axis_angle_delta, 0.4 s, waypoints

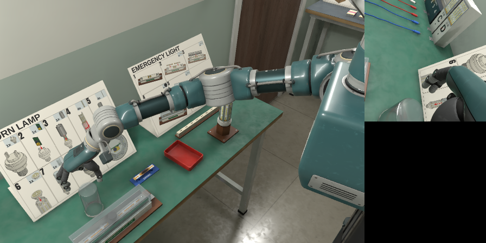R 654 206 141, 0 1 -100, 71 71 0, 76, tips 15 1 124, 24 92 125, 7 92 125, -10 40 66, -21 39 60. Base. Camera 119 561 874, 37 -66 -66, -87 -49 0

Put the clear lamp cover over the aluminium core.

position: -0.6 -0.1 -3.8; rotation: -0.36 0.76 -0.54 0.2; gripper: 6.5; thumb: 0.0 0.5 0.1; index: 0.0 -0.3 0.0; middle: 0.0 -0.3 0.0; ring: 0.0 0.0 -0.1; little: 0.0 0.0 -0.1
base: 0.0 0.0 0.0
